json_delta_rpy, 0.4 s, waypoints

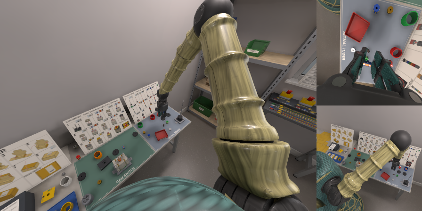R 704 -287 165, 0 0 -100, 97 26 0, 23. Base. Camera 129 -31 837, 70 -27 -66, -36 -93 0

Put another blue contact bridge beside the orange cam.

{"arm": {"position": {"x": -48.5, "y": 88.2, "z": 9.5}, "rotation": {"roll": 0.3, "pitch": 0.6, "yaw": 41.2}, "grip": 0.12}, "base": {"forward": 0.3, "left": 0.0, "turn_left": 0.0}}
